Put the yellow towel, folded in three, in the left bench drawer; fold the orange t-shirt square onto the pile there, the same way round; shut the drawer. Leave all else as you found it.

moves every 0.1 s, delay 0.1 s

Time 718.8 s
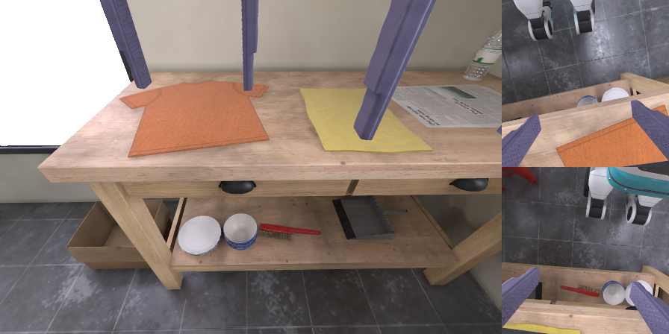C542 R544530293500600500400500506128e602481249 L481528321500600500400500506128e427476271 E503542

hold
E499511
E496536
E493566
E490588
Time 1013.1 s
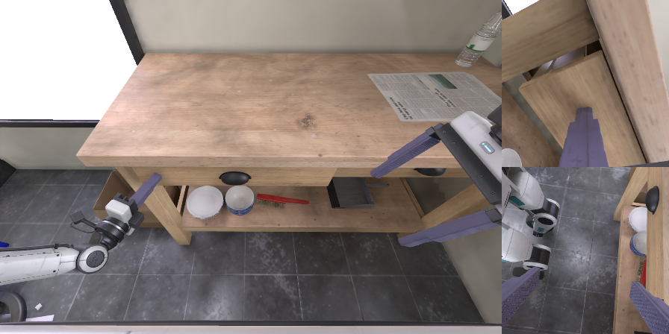C552 R563590296458591501501500600127e636534236 L427636349529513595527404505000e374566257 E500552

L500502514500496498500
L500502512500496498500
L500502511500497498500
L500502509
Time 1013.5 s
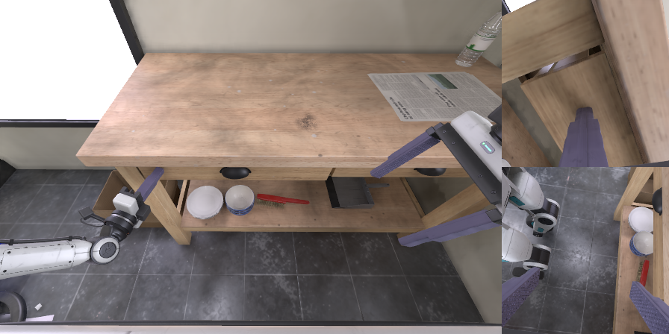C552 R563590296458591501501500600127e636534236 L427636354523511597523403505000e377569260 E500552

L501500506
L501500504500500500500
L500500504
L500500504
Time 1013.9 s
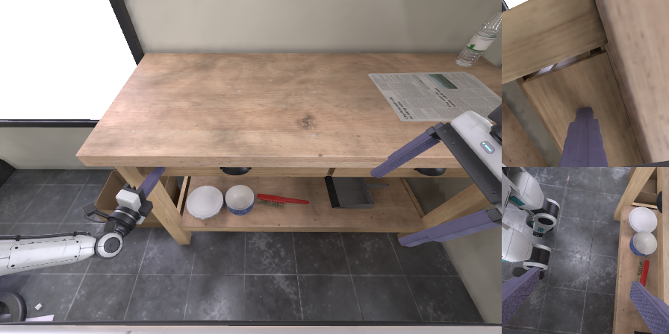C552 R563590296458591501501500600127e636534236 L427637357522510597523403505000e378570261 E500552

L500500503
L500500503
L500500504
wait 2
L500500501
L501500497
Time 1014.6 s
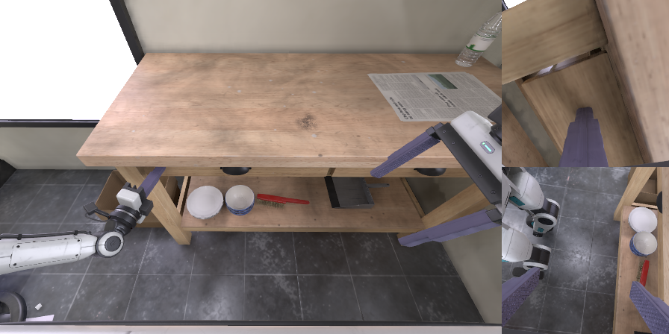C552 R563590296458591501501500600127e636534236 L427637358523510597523403505000e378570262 E500552

L501500493
L500500490
L500500488
L501500487
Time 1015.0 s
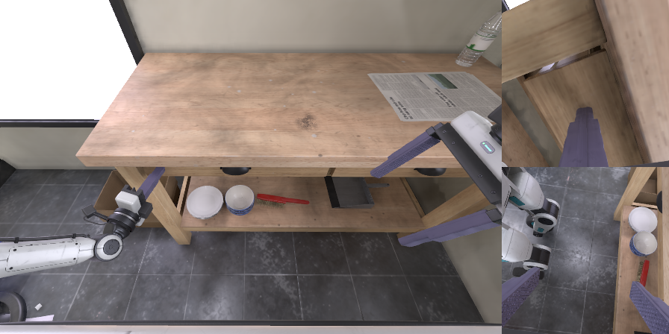C552 R563590296458591501501500600127e636534236 L427637355522510597523403505000e377570260 E500552

L500500486
L499500484500500500510
L499501483500501501500e495495495
L499500483499502502530
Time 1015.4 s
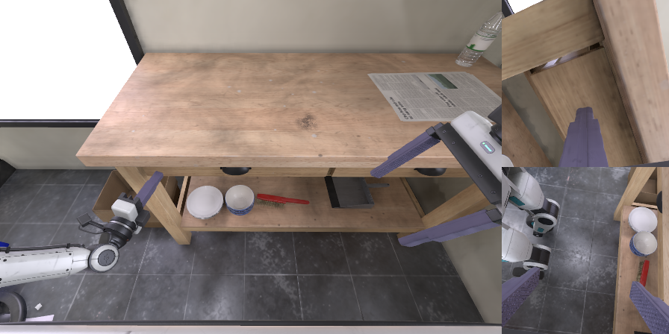C552 R563590296458591501501500600127e636534236 L427637349522511597523403506000e376569257 E500552

L498499482498504504500
L498498480497506505540
L496496481497506505521
L495496480497506505521
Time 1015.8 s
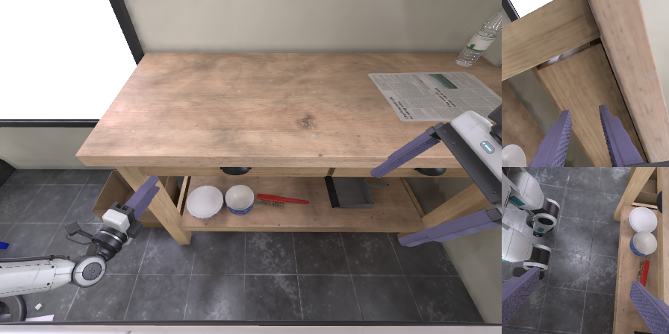C552 R563590296458591501501500600127e636534236 L426636340527515595528404507048e372564253 E500552

L494494480497506506500
L493492480497506506519
L492492480497506505500
L492492480497506505516
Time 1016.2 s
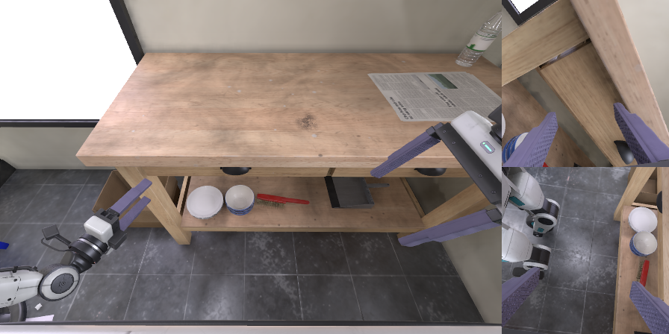C552 R563590296458591501501500600127e636534236 L424634333533521592536407509080e366556246 E500552

L492491481497506505500
L491491482498505504513
L491492483498505503500
L491492484498504503510
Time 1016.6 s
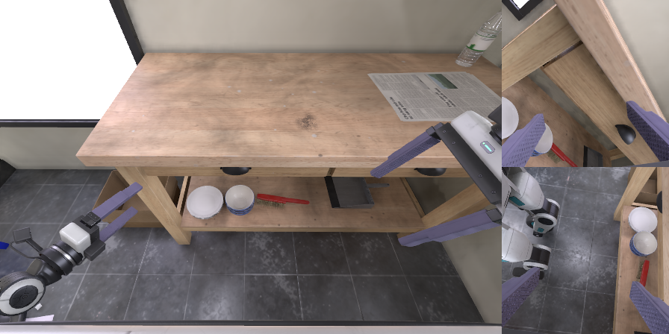C552 R563590296458591501501500600127e636534236 L420630323539529587545411509118e363547237 E500552

L492492486498503503500
L494493489498503503500
L497496494
L499499498
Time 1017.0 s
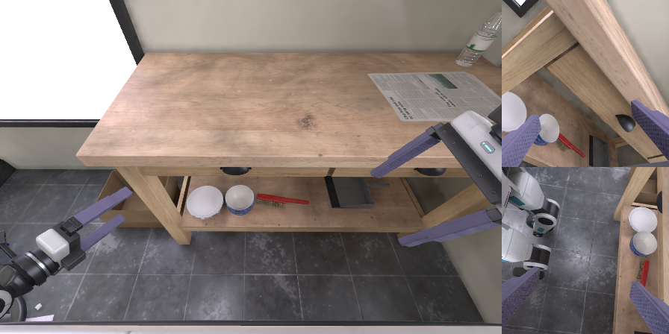C552 R563590296458591501501500600127e636534236 L416626316542534584550414510128e361540229 E500552

hold
hold
hold
hold
